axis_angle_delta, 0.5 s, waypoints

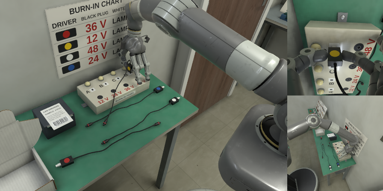R 722 -164 73, -4 13 -99, -98 17 7, 25, tips 0 -26 158, 30 94 176, 0 22 160, -30 104 173. Base. Camera 137 560 754, 42 -61 -67, -78 -62 8

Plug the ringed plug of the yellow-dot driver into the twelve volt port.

position: 0.0 -0.1 4.6; rotation: -0.95 -0.27 -0.12 4.4; gripper: 3.6; thumb: 0.0 -0.5 0.0; index: 0.0 2.8 -1.7; middle: 0.0 0.7 0.0; ring: 0.0 1.7 -1.3
base: 0.0 0.0 0.0
